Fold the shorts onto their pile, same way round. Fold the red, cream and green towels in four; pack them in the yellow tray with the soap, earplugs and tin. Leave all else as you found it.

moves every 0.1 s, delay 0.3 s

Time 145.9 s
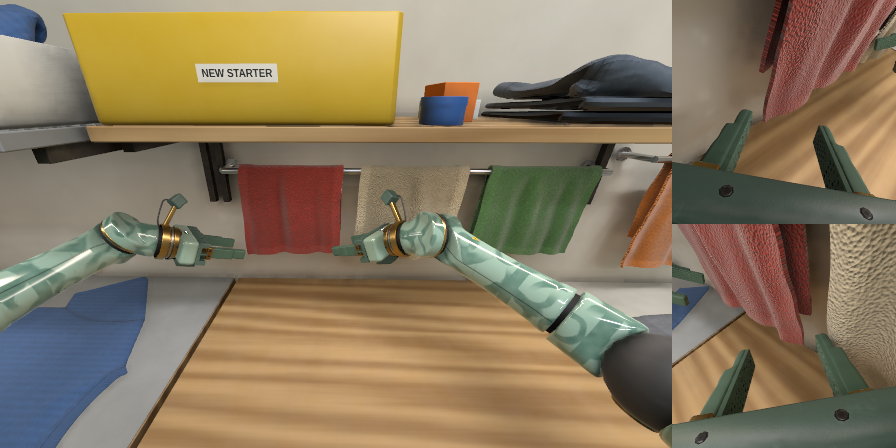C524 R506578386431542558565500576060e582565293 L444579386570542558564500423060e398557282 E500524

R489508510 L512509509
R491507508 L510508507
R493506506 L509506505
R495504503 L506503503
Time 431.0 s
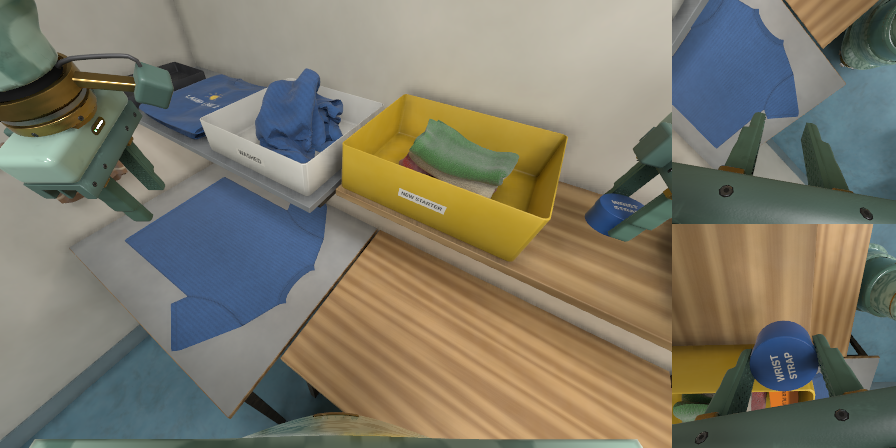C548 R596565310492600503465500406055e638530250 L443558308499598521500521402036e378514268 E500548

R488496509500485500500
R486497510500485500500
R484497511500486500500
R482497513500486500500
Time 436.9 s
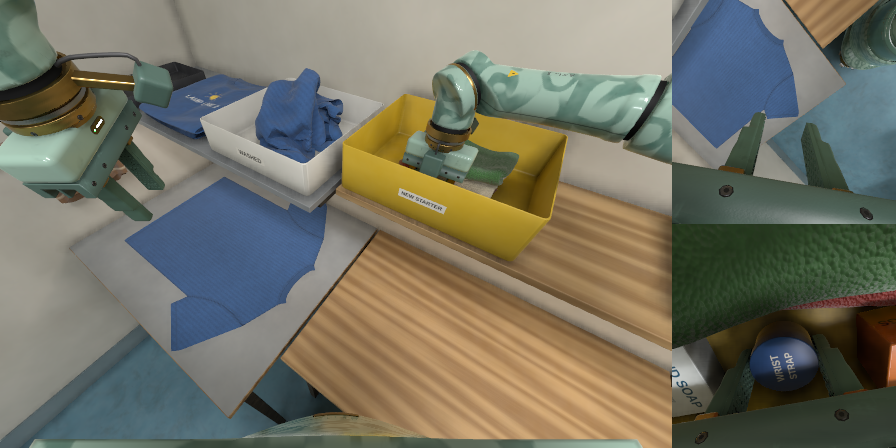C548 R547595347495600492583500444055e599532299 L443558309499598521500521402036e378514268 E500548

hold
hold
R500500500500500500517
hold
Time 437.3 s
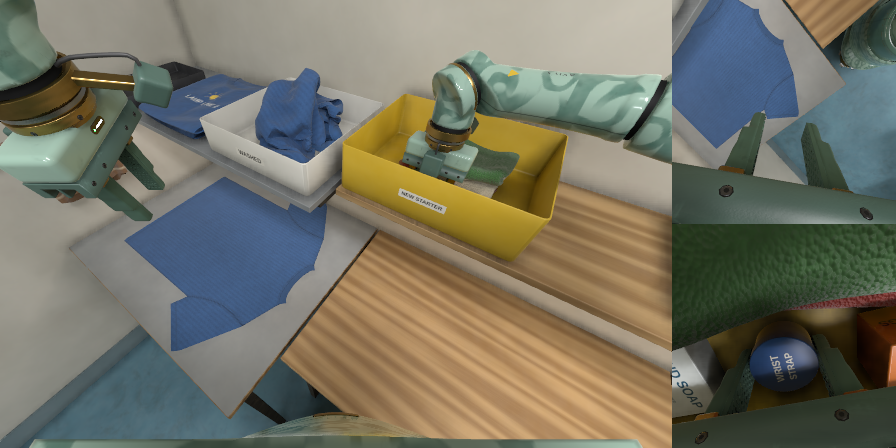C548 R547595347495600492583500444055e599532299 L443558308499598521500521402036e378514268 E500548

hold
hold
hold
hold
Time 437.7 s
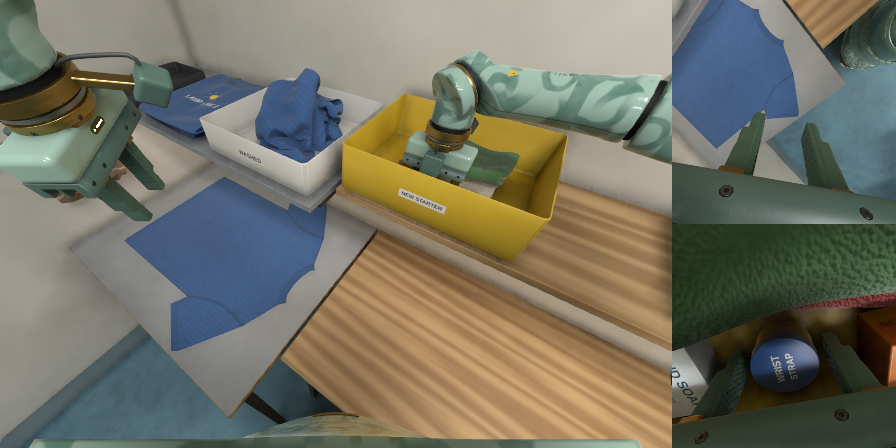C548 R547595347495600492583500444072e599532299 L443558308499598521500521402036e378514267 E500548

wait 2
R500495500
R501490500
R501484500501500500500
R501480500
R501475500
R501472500500500499500
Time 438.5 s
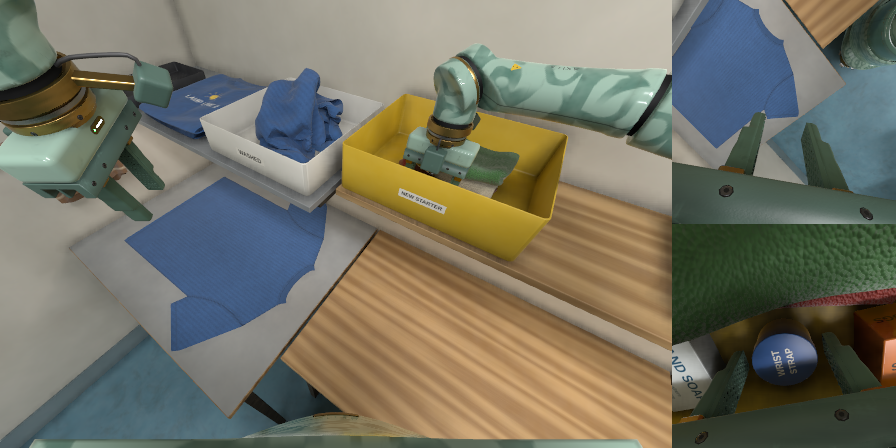C548 R547591347495600493583500444072e599530298 L443558308499598521500521402036e378514267 E500548

R501471500502500498500
R501471500503500498500
R501470500505500497500
R502470500506500496500
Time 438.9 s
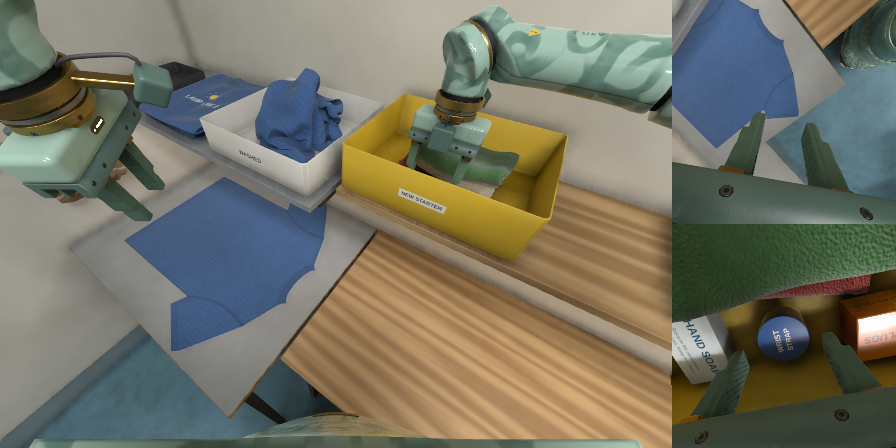C548 R547580347496600494583500444072e599524297 L443558308499598521500521402036e378514267 E500548

R503471499506500495500
R503473498507500495500
R503474496509500494500
R504475493510500493500
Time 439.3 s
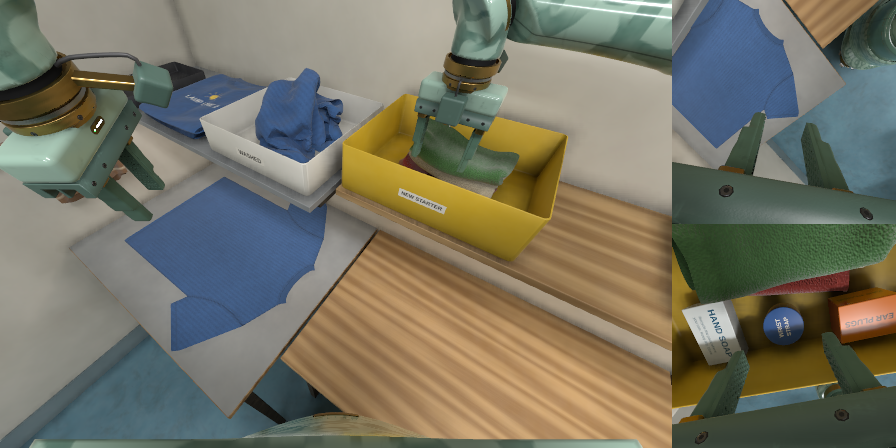C548 R548567348501600502583500444072e598516295 L443558308499598521500521402036e378514268 E500548

R505477491510500493500
R505481490509500494500
R504486491506500496500
R503491494504500497500
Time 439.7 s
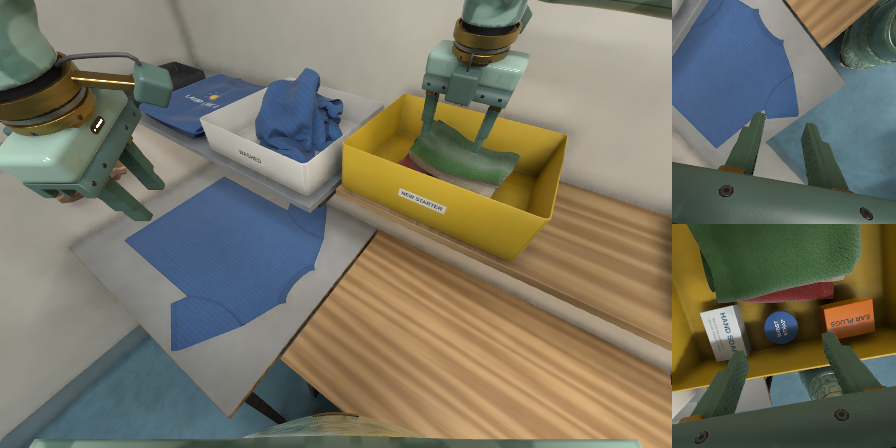C548 R550556345511598516583500444072e600508291 L443558308499598521500521402036e378514268 E500548

R501495497
hold
hold
hold
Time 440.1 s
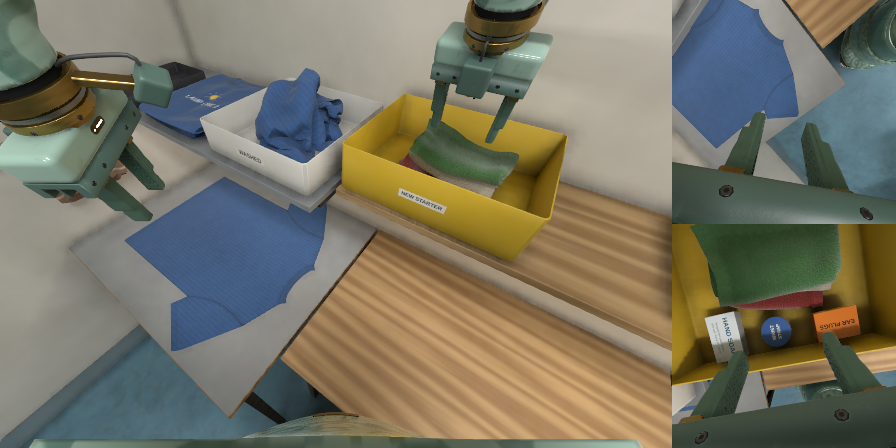C548 R551552342515596523583501444072e601505288 L443558308499598521500521402036e378514268 E500548

R502499495500501500538 L500500499500500500540
R504499490 L500500499500500500540
R507498483500502500500 L500499499500500500540
R509498478500502499500 L500499500500500500534
R511498473500502499500
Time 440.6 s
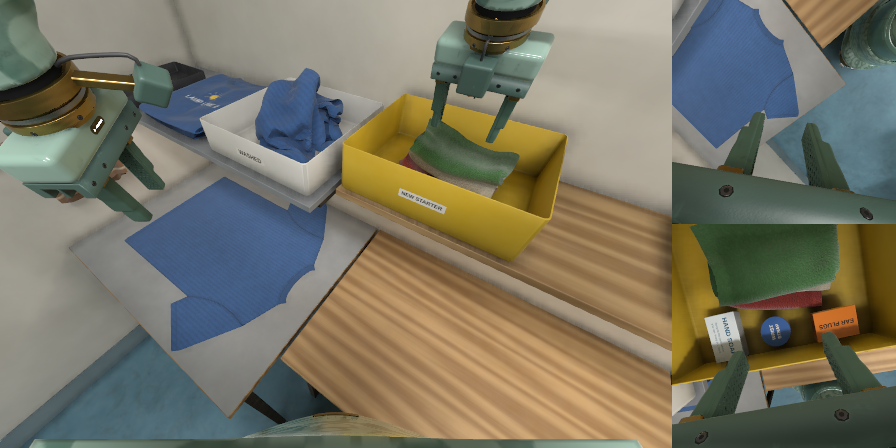C548 R551552341515596523582500443099e603505287 L443558308499598521500521402066e378514267 E500548

R512498470500503500500
R512498468500503500500
R512499468499503500500
R513500468499503500500
